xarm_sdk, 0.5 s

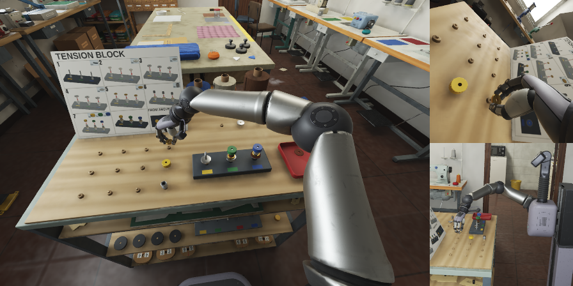R 545 99 55, 1 2 -100, 41 91 2, 17, tips 13 25 104, 20 54 105, 4 54 105, -8 35 49. Base. Head -7 47. Camera 131 -10 472, 68 -8 -73, -12 -99 0
arm.set_servo_cartesian([544.5, 98.7, 54.8, 178.9, 0.1, 155.9])
arm.set_gripper_position(175)
arm.move_thumb(12.8, 24.8, 104.1)
arm.move_index(20.2, 54.1, 105.0)
arm.move_middle(4.5, 53.9, 104.6)
arm.move_ring(-8.5, 35.0, 48.8)
base.move(0.0, 0.0, 0.0)
head.move(-6.8, 46.9)

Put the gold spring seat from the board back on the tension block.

arm.set_servo_cartesian([480.4, 15.3, 106.5, 178.9, 0.1, 156.0])
arm.set_gripper_position(22)
arm.move_thumb(13.8, 34.7, 101.1)
arm.move_index(18.7, 49.0, 103.2)
arm.move_middle(4.5, 49.1, 102.9)
arm.move_ring(-8.5, 35.8, 47.0)
base.move(0.1, 0.0, 0.0)
